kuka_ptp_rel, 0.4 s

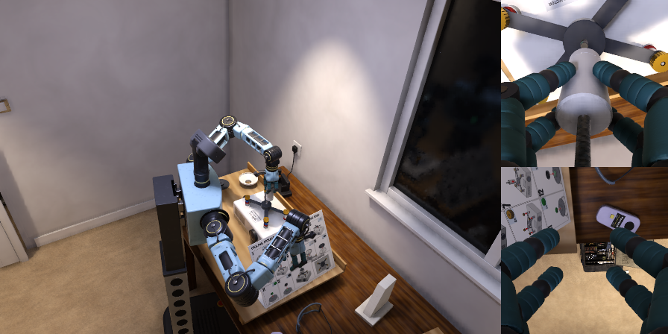R joints 111 90 -83 123 106 -113 114, 336 -370 404, 0 0 -100, 20 -98 0, 38, tips 19 -27 131, 19 28 131, -19 27 131, -19 -27 131. L joints 113 47 -105 115 -75 86 152, 418 151 324, 0 0 -100, 6 100 0, 12, tips 19 14 129, 19 -15 130, -19 -14 130, -19 14 130. Torso joints 758. Base. Camera -115 -1277 1607, 23 77 -60, 96 -27 3

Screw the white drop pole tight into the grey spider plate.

R: GRIP(38.9)
L: PTP_REL {A1 -0.36, A2 0.81, A3 -0.43, A4 2.12, A5 -0.81, A6 -0.75, A7 1.26}
L: GRIP(0.0)
L: SET_middle({middle_x 0.0, middle_y 0.0, middle_z 1.0})
